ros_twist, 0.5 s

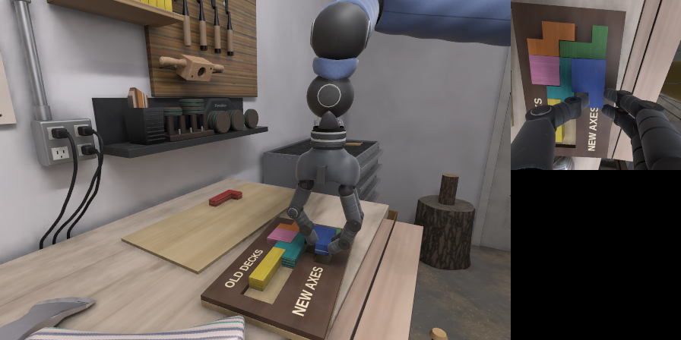R 576 8 72, 0 -1 -100, -100 -5 0, 21, tips 0 -22 176, 15 21 178, -15 21 178. Camera 456 491 329, 47 -85 -24, -88 -48 -2

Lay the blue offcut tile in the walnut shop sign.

twist: {linear: {x: 0.000, y: 0.002, z: -0.007}, angular: {x: -0.05, y: 0.01, z: -0.03}}
gripper: {position: 0.006}
thumb: {thumb_x: 0.000, thumb_y: 0.000, thumb_z: 0.000}
index: {index_x: 0.000, index_y: 0.000, index_z: 0.000}
middle: {middle_x: 0.000, middle_y: 0.000, middle_z: 0.000}
